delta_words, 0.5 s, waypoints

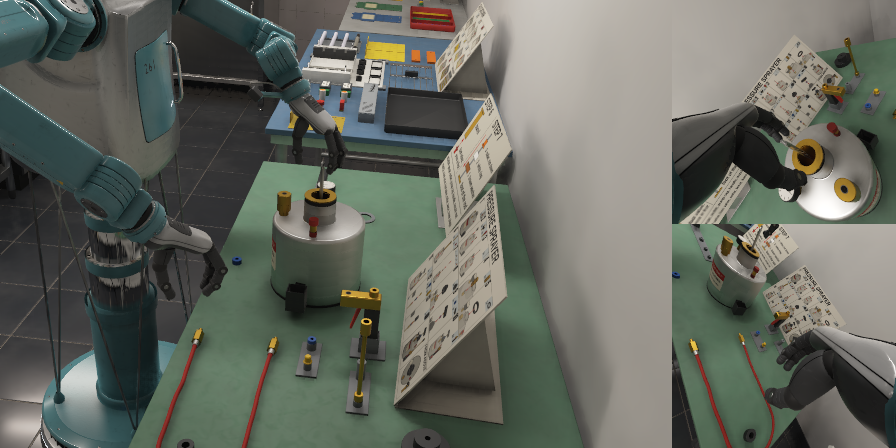R -191 620 899, 0 100 0, 91 0 41, 40, tips 15 19 124, 23 74 125, 6 74 125. L -5 578 1319, 0 100 0, -90 0 43, 59, tips 15 -10 125, 24 -84 125, 7 -84 125. Base. Camera 868, 3 48 88, 100 -6 0

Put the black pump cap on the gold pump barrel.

R tipaway 0t500500500i500500500m500500500 L right 3 up 31 away 1 open 1t500501500i500500500m500500500 B500500500
